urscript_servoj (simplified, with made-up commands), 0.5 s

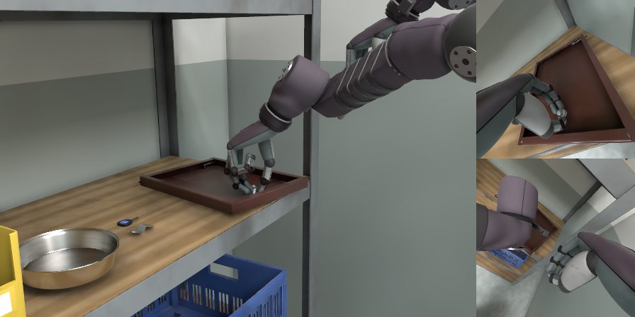R joints -60 6 -18 101 -41 61 52, 521 -48 205, 0 0 -100, 100 0 0, 0, tips 14 38 138, 22 47 141, 4 45 140, -13 47 136, -27 49 121. L joints -8 31 16 94 -66 45 65, 704 96 20, 0 1 -100, -99 -12 0, 13, tips 16 -26 140, 24 -55 141, 6 -54 141, -9 -33 64, -22 -32 57. Torso joints 371. Camera 179 945 341, 53 -81 -25, -84 -54 -2
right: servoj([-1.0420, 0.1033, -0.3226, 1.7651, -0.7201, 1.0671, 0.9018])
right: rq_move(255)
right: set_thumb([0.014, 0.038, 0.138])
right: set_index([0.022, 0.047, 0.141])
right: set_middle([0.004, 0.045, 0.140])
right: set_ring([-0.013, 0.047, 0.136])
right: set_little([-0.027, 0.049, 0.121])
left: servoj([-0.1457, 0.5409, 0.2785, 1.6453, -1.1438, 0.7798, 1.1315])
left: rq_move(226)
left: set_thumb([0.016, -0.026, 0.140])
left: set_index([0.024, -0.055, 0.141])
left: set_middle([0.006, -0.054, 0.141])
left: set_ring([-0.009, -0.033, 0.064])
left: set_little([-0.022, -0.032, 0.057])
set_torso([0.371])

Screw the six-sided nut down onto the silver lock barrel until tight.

right: servoj([-1.0416, 0.1042, -0.3227, 1.7641, -0.7197, 1.0675, 0.9009])
right: rq_move(254)
right: set_thumb([0.014, 0.039, 0.138])
right: set_index([0.020, 0.044, 0.140])
left: servoj([0.2879, 0.6881, 0.8300, 1.4224, -0.6989, 0.8249, -0.1770])
left: rq_move(255)
left: set_thumb([0.016, -0.033, 0.138])
left: set_index([0.023, -0.052, 0.140])
left: set_middle([0.006, -0.051, 0.139])
left: set_ring([-0.009, -0.034, 0.061])
left: set_little([-0.023, -0.033, 0.056])
